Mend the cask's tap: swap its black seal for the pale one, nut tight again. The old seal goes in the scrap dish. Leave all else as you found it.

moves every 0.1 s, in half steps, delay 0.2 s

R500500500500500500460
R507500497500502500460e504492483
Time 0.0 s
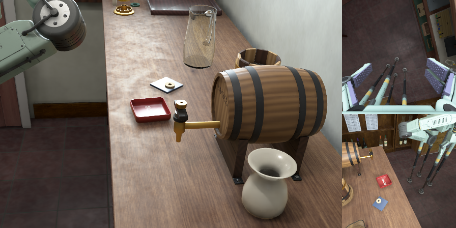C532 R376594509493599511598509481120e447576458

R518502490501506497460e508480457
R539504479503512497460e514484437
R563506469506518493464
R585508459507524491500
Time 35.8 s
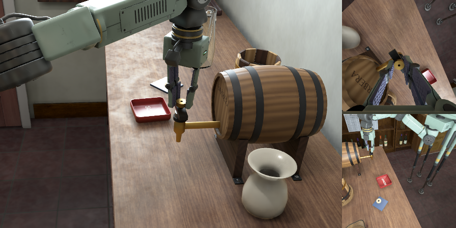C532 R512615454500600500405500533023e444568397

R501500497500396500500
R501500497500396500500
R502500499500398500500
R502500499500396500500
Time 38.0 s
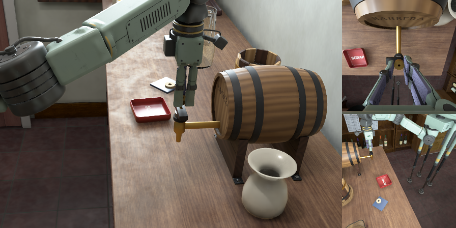C532 R513612453500600500516500401023e448577396

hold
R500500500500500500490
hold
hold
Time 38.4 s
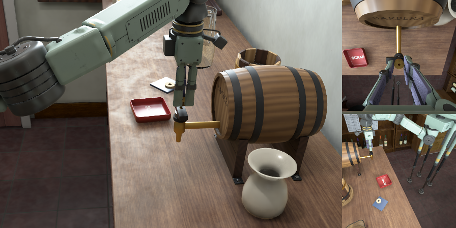C532 R512612454500600500516500401024e448577396

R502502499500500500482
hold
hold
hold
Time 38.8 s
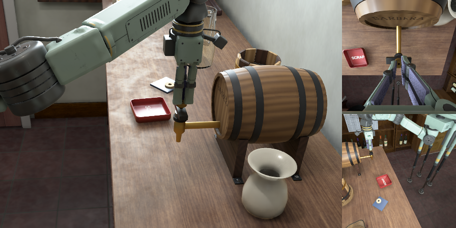C532 R512612453500600500516500401007e448577396

hold
hold
hold
R500498500500500500539
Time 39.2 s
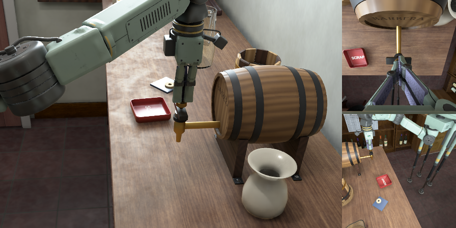C532 R512612453500600500516500401000e448577396

R500494500
hold
hold
hold
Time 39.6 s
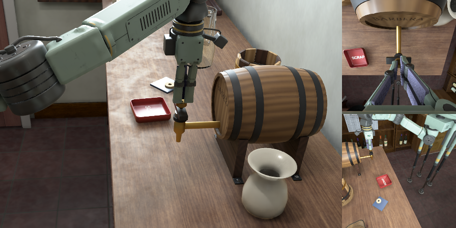C532 R512612453500600500516500401010e448577396

hold
hold
hold
R500506500
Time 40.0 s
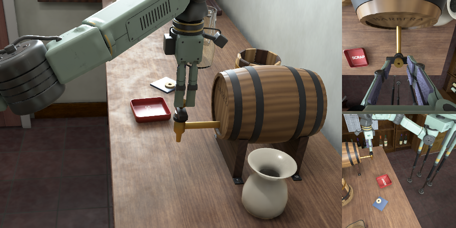C532 R512612453500600500516500401039e448577396

R500512500
R499516498
R499514498
R500510500
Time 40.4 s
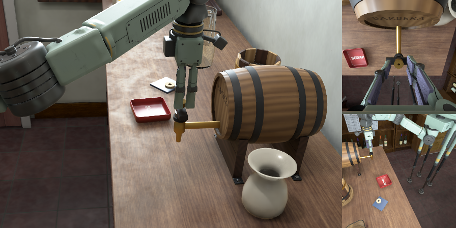C532 R512613453500600500516500401039e448577396

hold
hold
R500500500500500500481
hold
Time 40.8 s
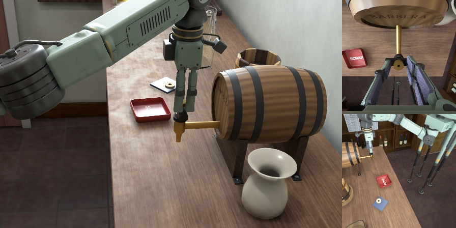C532 R512615453500600500516500401039e448578395

hold
hold
hold
hold
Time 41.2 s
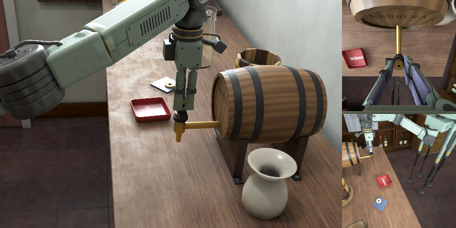C532 R512615454500600500517500401024e448578395

hold
R499500498500500500494
hold
hold
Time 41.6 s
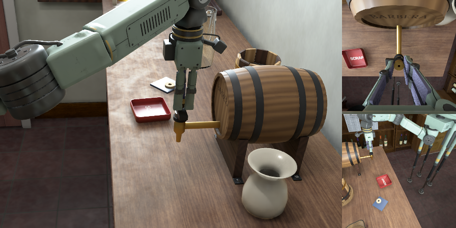C532 R512615454500600500517500401024e448578395

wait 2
R499496498
R499492498
R499486498
R499482498
R499498498
hold
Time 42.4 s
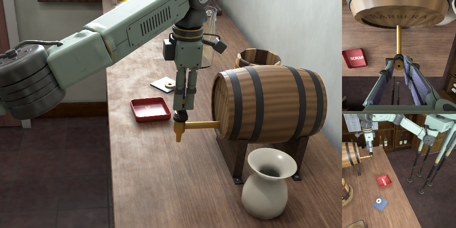C532 R512615454500600500517500401023e448578395

hold
hold
hold
hold
